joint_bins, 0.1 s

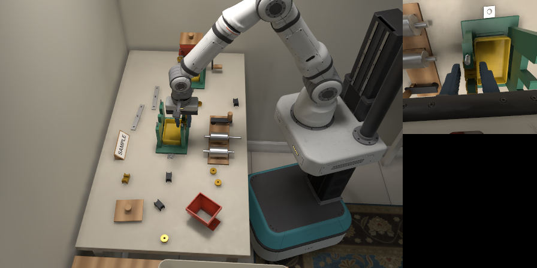R joints 9 29 111 -1 40 -80, 542 -90 103, -1 1 -100, 95 -32 -1, 30. Torso joints 482. Base. Camera 712 798 1142, -16 -61 -77, -96 26 -1

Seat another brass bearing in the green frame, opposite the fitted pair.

128 126 127 129 131 128 89 128 128 128 128
